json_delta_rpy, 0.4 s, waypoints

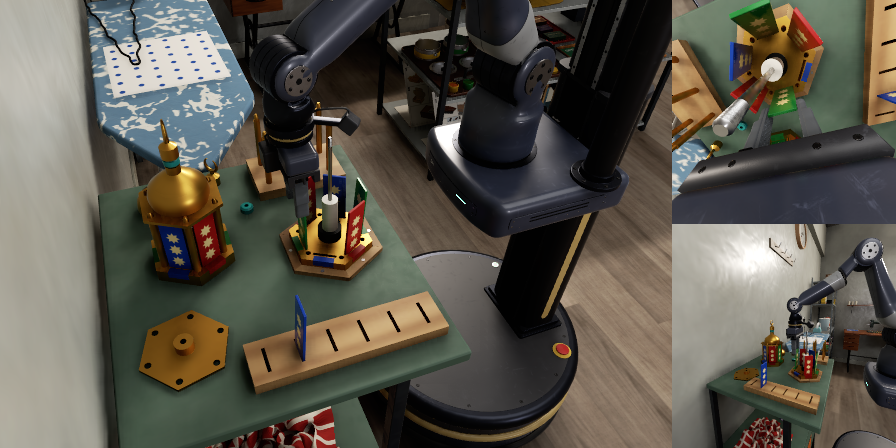R 499 113 116, -4 -1 -100, -1 100 -1, 37. Base. Camera 671 752 683, -25 -68 -68, -94 34 0

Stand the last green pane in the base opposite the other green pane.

{"arm": {"position": {"x": 0.3, "y": -0.3, "z": -5.6}, "rotation": {"roll": -0.1, "pitch": -0.5, "yaw": -0.5}, "grip": 0.25}, "base": {"forward": 0.0, "left": 0.2, "turn_left": 0.0}}
